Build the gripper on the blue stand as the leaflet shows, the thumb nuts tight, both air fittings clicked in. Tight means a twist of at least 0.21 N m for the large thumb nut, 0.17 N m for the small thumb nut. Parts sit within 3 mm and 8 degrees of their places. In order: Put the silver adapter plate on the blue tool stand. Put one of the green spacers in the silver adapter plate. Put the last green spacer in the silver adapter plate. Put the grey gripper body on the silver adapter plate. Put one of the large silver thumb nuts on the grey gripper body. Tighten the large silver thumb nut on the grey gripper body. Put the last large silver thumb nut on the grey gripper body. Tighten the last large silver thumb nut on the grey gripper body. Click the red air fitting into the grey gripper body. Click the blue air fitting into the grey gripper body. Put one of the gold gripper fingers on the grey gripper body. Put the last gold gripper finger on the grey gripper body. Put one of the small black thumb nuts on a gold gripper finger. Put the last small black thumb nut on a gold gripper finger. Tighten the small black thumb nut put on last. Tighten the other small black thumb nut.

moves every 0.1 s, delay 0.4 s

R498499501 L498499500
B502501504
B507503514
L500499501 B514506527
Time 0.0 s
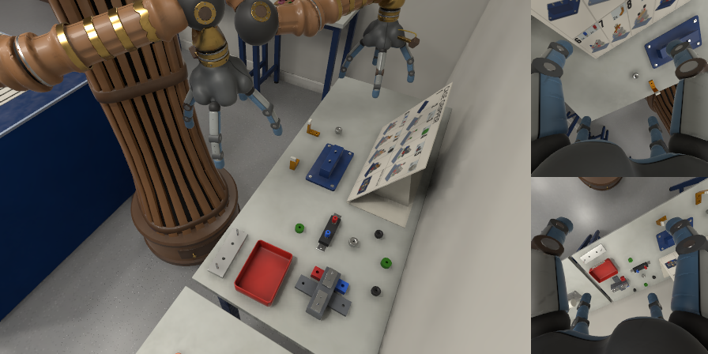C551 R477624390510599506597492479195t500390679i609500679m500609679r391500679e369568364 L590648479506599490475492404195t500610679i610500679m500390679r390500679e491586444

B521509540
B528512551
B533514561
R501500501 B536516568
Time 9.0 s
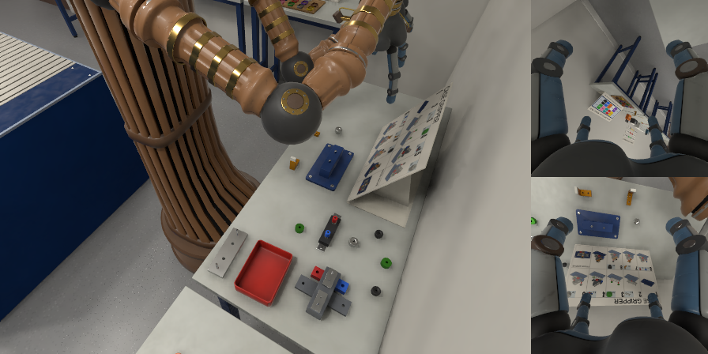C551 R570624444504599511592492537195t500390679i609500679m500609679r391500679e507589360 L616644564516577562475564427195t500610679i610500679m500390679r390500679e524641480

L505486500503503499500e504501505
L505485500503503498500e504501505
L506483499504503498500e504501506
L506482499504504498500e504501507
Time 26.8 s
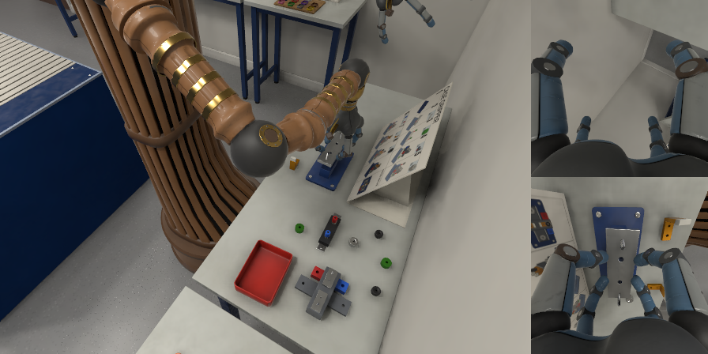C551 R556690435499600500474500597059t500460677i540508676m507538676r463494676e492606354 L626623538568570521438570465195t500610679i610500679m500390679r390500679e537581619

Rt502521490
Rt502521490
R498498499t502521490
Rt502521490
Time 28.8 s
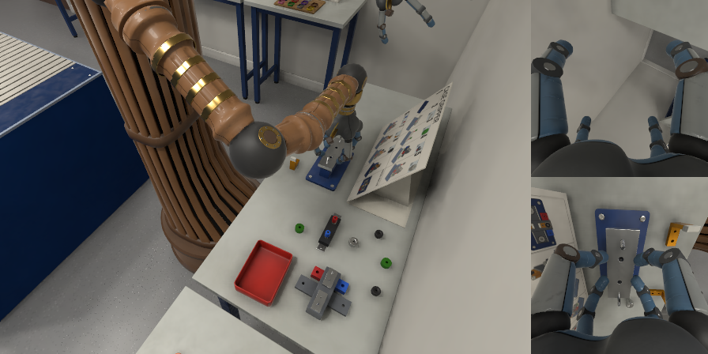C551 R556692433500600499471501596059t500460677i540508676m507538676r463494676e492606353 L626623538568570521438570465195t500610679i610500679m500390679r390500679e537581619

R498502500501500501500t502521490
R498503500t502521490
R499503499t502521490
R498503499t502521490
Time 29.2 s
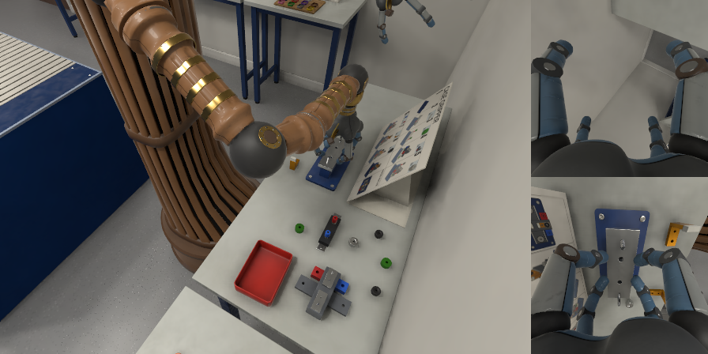C551 R556693433499600499470500595059t500460677i540508676m507538676r463494676e492606353 L626623538568570521438570465195t500610679i610500679m500390679r390500679e537581619

Rt502521490
Rt502521490
R499498500t502521490
Rt502521490
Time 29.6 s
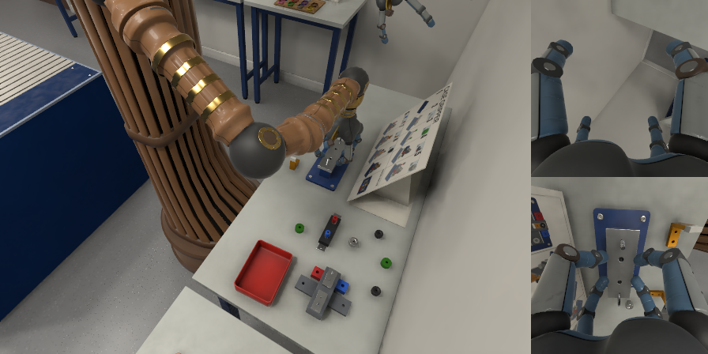C551 R556694433498600500471500596059t500460677i540508676m507538676r463494676e491607354 L626623538568570521438570465195t500610679i610500679m500390679r390500679e537581619

R499500500t502521490
R498503499t502521490
R498504499t502521490
Rt502521490
Rt502521491r524524487
Rt502521490
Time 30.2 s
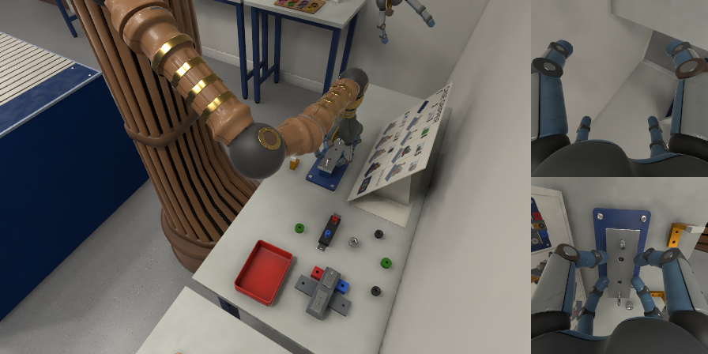C551 R556695433498600500471500596059t500460677i540508676m507538676r463494676e491608354 L626623538568570521438570465195t500610679i610500679m500390679r390500679e537581619

Rt502521490
R499501500t501511496i483490494m492485494r514507494
Rt500500501i499500500m500499500r501500500
Rt500499500i501500500m500501500r499500500
Rt500499499i502499500m499502500r498501500
Rt500498499i502498500m498502500r497502500
Rt500498500i502498500m498503500r497502500
Rt500490501i510495501m495512501r487504502
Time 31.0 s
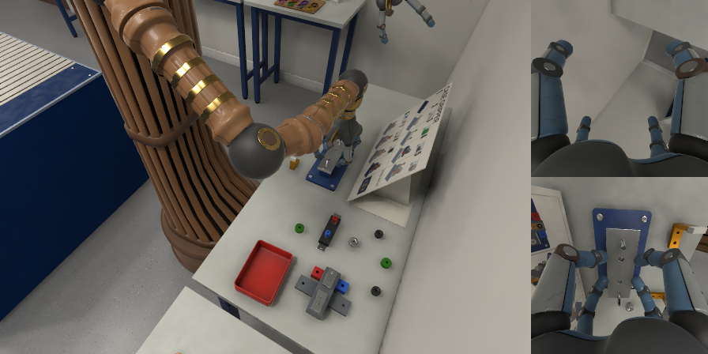C551 R556696433499600500470500596061t500459678i541510676m509539676r462492676e491608354 L626623538568570521438570465195t500610679i610500679m500390679r390500679e537581619

Rt500484502i516495502m495517502r482505503
Rt500487501i515492502m494513502r484506502
Rt500495501i507495501r492504501
Rr498502501
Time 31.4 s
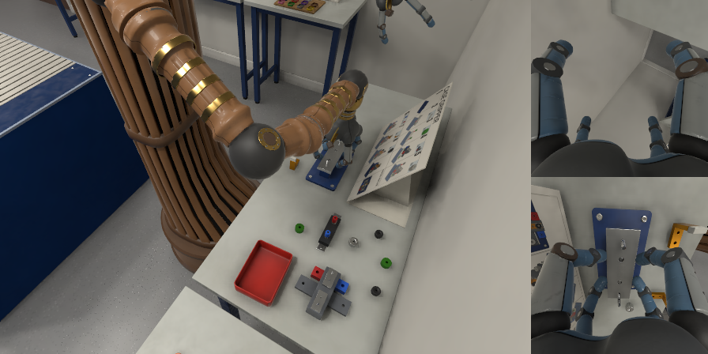C551 R556696433498600500471500596066t500456677i543509677m507542676r459493676e491608354 L626623538568570521438570465195t500610679i610500679m500390679r390500679e537581619

Ri499499500
Rr501500500
hold
R497494496
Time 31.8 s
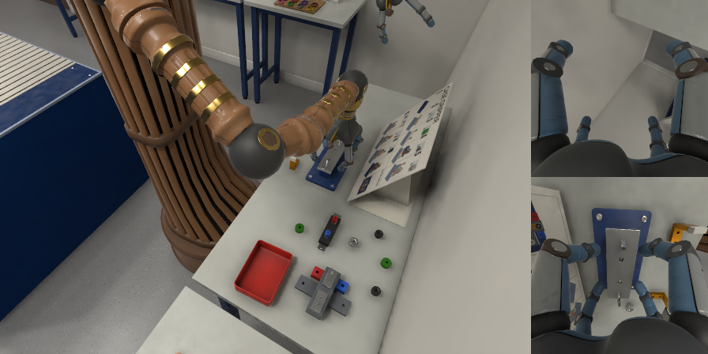C551 R556696433498600500471500596094t500443679i558501679m500556678r442500679e491608354 L626623538568570521438570465195t500610679i610500679m500390679r390500679e537581619

R494484491
R489480480
R482482466e480488472
R476488457e471488466
R474493452500501500500e464491467
R474497451e461492469
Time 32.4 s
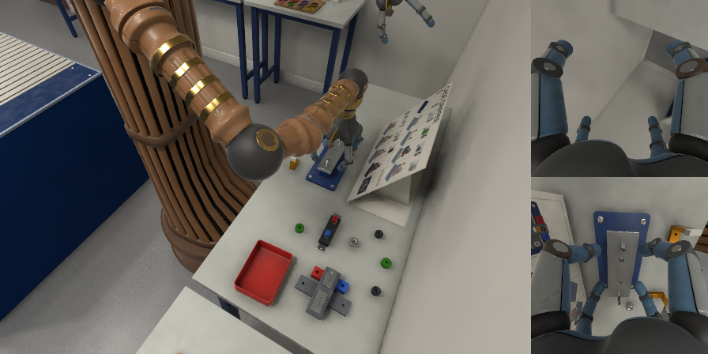C551 R555692431499600500471500596094t500443679i557500679m500557678r443500679e488606350 L626623538568570521438570465195t500610679i610500679m500390679r390500679e537581619

R475498451500501500500
R474500451
R474500451500502500500
R474501451
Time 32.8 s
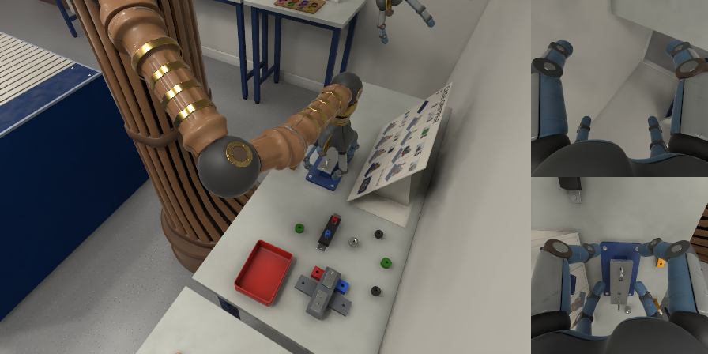C551 R545688412500600500471500596094t500443679i557500679m500557678r443500679e472601335 L626623538568570521438570465195t500610679i610500679m500390679r390500679e537581619

R475503451
R476507456500501501500e465490486
R480511462
R485515472499501500500
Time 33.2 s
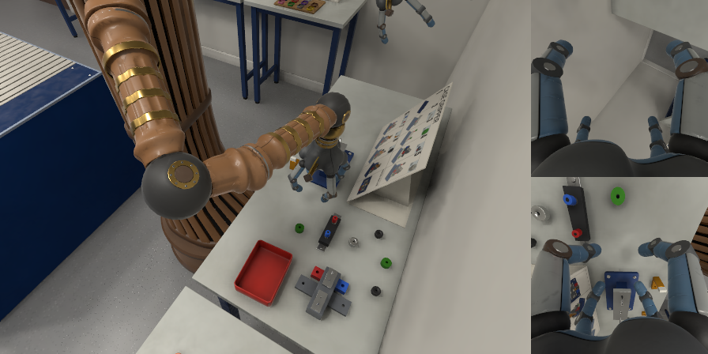C551 R534688391500600500473500596094t500443679i557500679m500557678r443500679e452598324 L626623538568570521438570465195t500610679i610500679m500390679r390500679e537581619

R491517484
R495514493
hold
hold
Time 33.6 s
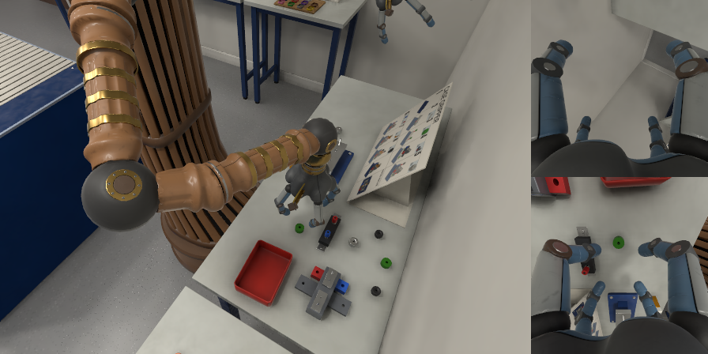C551 R525692373500600501474499597094t500443679i557500679m500557678r443500679e437596320 L625623538568570521438570465195t500610679i610500679m500390679r390500679e537581619

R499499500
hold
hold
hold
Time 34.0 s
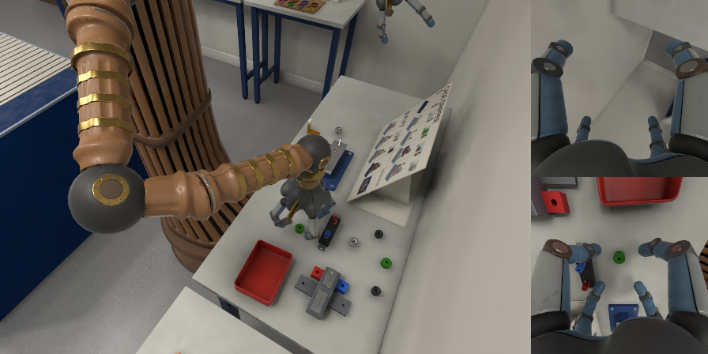C551 R523696370500600500475500597094t500443679i557500679m500557678r443500679e436597320 L626623538568570521438570465195t500610679i610500679m500390679r390500679e537581619

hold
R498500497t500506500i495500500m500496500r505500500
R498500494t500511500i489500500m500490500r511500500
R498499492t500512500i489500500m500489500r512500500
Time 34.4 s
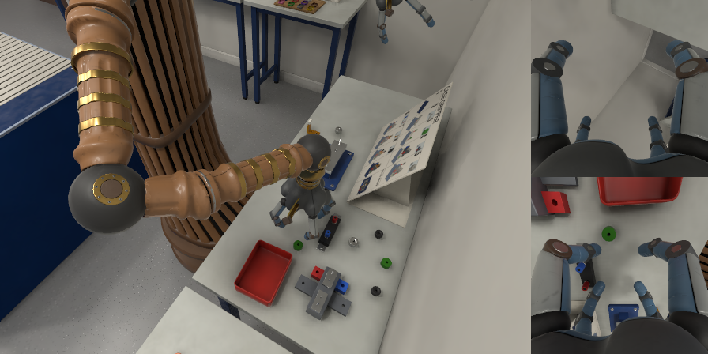C551 R523696370500600500475500597094t500443679i557500679m500557678r443500679e436597320 L626623538568570521438570465195t500610679i610500679m500390679r390500679e537581619

R498499492t500512500i489500500m500489500r512500500
R498500493t500512500i489500500m500489500r512500500
R498500495t500512500i489500500m500489500r512500500
Rt500507500i488500500m500489500r512500500
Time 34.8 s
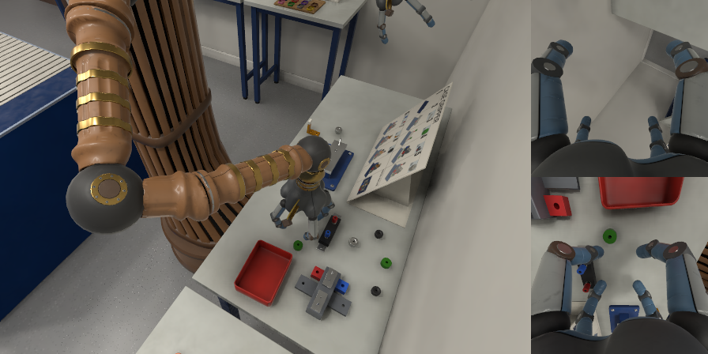C551 R523696368500600500475500597076t500453679i549500679m500549678r452500679e435596319 L626623538568570521438570465195t500610679i610500679m500390679r390500679e537581619

Rt500505500i494500500m500490500r505500500
Rt500503500i495500500m500496500r505500500
Rt500501500i499500500r501500500
Rt500506497i491500496m500493496r510500496
